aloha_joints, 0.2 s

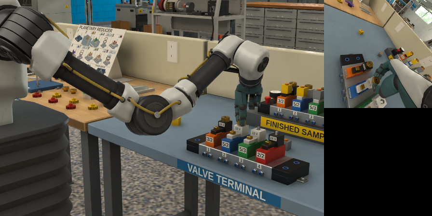R joints 46 23 78 45 -95 -38, 598 -330 115, 0 0 -100, 75 66 -1, 18, tips 15 31 124, 24 63 125, 6 64 125, -10 42 56, -22 42 51. Torso joints 355. Base. Camera -461 -1141 513, 65 71 -26, 73 -68 -1
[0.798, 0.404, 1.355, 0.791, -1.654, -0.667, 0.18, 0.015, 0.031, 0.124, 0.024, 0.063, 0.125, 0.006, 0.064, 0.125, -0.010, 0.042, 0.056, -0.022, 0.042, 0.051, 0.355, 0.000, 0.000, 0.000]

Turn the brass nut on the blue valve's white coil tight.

[0.691, 0.330, 1.534, 0.470, -1.569, -0.207, 0.03, 0.016, 0.040, 0.121, 0.023, 0.060, 0.124, 0.006, 0.059, 0.123, -0.010, 0.043, 0.056, -0.021, 0.042, 0.051, 0.355, 0.000, 0.000, 0.000]
